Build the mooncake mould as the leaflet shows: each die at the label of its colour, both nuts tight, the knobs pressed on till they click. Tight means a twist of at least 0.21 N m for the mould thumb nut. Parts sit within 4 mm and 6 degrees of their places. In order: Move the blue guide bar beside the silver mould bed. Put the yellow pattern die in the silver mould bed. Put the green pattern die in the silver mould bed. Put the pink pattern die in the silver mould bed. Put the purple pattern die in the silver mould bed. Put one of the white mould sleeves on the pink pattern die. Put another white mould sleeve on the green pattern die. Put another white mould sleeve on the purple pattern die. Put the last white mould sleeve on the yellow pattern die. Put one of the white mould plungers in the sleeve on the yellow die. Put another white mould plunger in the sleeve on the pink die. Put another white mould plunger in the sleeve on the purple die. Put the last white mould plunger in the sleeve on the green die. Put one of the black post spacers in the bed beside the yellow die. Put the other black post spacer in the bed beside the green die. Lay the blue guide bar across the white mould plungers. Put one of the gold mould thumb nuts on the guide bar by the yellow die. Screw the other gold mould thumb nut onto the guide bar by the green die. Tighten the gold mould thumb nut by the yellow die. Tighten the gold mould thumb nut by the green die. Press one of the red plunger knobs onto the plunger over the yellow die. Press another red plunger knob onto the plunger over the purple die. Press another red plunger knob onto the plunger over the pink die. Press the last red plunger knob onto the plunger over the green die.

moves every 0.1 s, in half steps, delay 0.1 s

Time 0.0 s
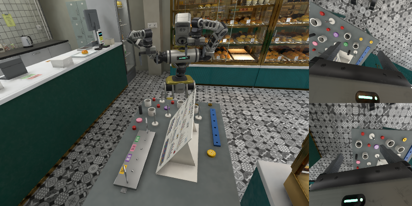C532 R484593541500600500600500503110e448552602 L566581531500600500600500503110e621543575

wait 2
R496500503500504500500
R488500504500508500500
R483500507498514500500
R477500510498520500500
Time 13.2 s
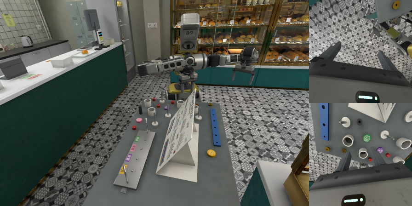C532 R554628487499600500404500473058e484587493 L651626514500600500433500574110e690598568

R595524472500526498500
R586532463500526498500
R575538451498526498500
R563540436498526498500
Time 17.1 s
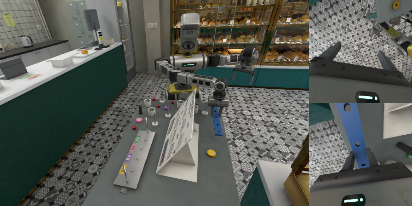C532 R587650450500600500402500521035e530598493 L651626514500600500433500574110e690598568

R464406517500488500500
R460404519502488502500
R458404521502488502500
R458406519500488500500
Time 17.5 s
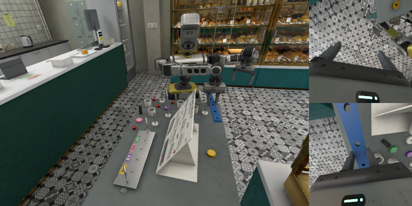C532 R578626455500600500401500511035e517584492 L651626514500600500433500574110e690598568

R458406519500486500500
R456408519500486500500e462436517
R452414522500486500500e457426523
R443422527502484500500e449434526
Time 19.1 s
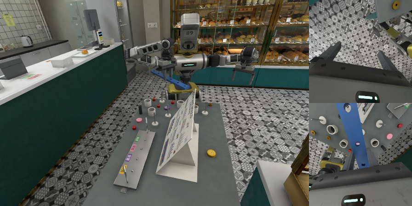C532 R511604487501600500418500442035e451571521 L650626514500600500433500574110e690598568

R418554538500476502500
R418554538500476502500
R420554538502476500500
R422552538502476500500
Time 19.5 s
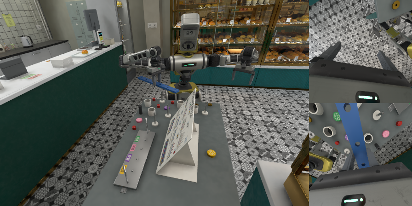C532 R495615494500600499429500429035e440582531 L650626514500600500433500574110e690598568

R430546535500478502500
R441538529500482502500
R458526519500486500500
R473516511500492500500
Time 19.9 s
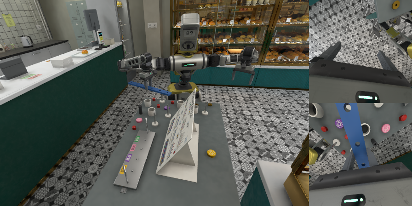C532 R480625502500600500442500418035e432596550 L650626514500600500433500574110e690598568

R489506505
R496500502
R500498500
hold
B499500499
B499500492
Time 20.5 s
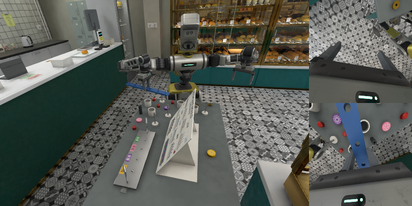C532 R478626503500600500443500418035e432597551 L650626514500600500433500574110e690598568

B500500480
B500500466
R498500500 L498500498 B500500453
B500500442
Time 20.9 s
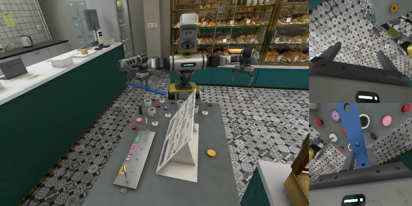C532 R473626509500600500437500422035e429597564 L645626508500600500439500579110e689598555

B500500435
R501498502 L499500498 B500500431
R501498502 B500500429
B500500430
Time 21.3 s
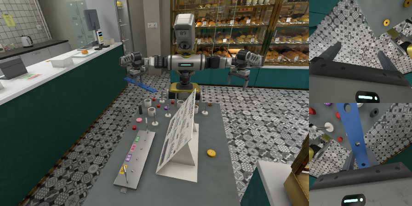C532 R462626526500600500424500435035e428597585 L631626494500600500453500588110e683598536

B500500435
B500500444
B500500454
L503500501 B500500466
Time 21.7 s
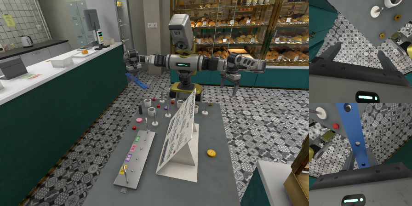C532 R453626547500600500413500451035e432597611 L612626481500600500472500596110e672598512

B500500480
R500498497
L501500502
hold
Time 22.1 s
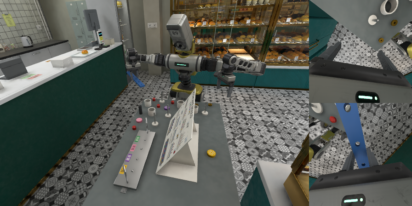C532 R451626554500600500410500457035e435597620 L605626478500600500479500598110e667598504

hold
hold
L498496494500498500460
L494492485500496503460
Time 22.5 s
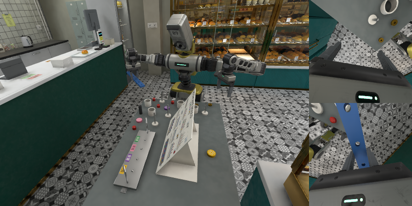C532 R451626554500600500410500457035e434597619 L606626478500600500478500598110e667598504

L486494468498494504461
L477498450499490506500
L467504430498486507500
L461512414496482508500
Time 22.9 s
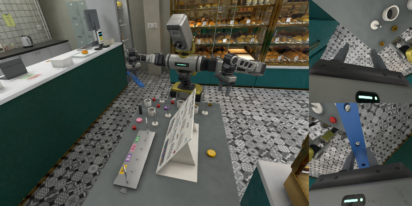C532 R451626554500600500410500457035e434597619 L602625471497600500474499596066e664597500

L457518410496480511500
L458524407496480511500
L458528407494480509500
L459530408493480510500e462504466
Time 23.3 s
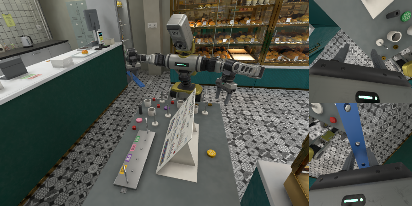C532 R451626554500600500410500457035e434597619 L592629449490599496458499591066e653598488

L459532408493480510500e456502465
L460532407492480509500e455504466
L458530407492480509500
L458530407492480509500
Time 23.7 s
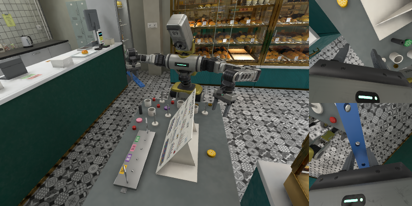C532 R451626554500600500410500457035e434597619 L583636429484598490445500584066e642599480

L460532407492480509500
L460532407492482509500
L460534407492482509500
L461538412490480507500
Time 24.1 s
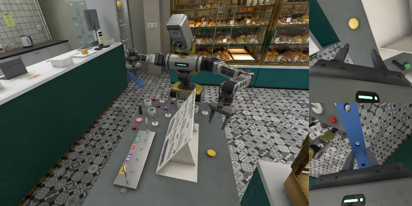C532 R451626554500600500410500457035e434597619 L575642411480597484435499576066e631601475

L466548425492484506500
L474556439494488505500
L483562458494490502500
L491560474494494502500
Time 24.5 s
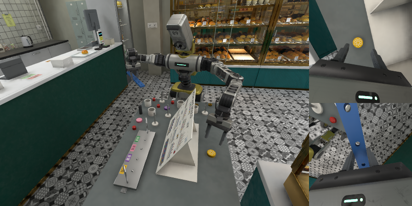C532 R451626554500600500410500457035e434597619 L567653395478595477426499568066e614605471

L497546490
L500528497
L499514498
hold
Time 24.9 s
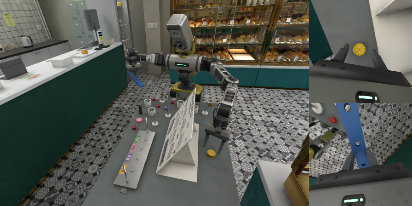C532 R451626554500600500410500457035e434597619 L566663391477594474425500566066e610609470

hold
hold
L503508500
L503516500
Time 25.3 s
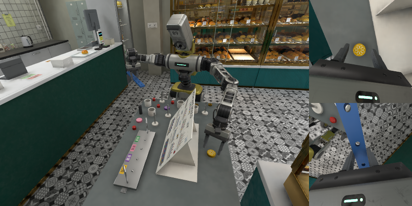C532 R451626554500600500410500457035e434597619 L566664391477594474425500566066e610610471

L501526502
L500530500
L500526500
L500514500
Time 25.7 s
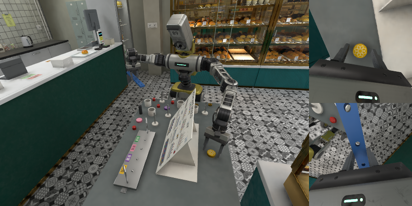C532 R451626554500600500410500457035e434597619 L566670391477594474425500566066e609612471

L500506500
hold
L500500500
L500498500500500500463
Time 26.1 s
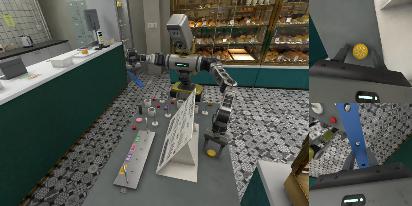C532 R451626554500600500410500457035e434597619 L566671391477594474425500566066e609613471

hold
hold
hold
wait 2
L501490502
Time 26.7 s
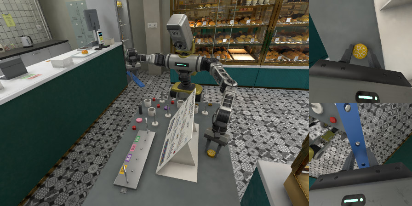C532 R451626554500600500410500457035e434597619 L566671391477594474425500566043e609613471

L503478508
L510462520500504500500
L515450534500508500500
L522440553500512500500
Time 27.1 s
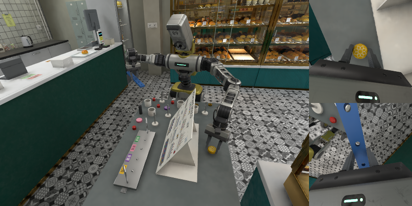C532 R451626554500600500410500457035e434597619 L568663395477594474426501568043e618610472

L528436571503516500500
L534438582503518500500
L536444585503518500500
L537450590503520500500
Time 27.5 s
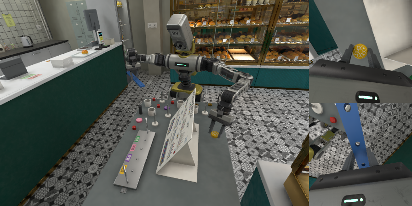C532 R451626554500600500410500457035e434597619 L574651410474594477434501575043e633606476

L537452592501520502500
L538454594500520500500
L540456593502520499500
L541458594503520500500
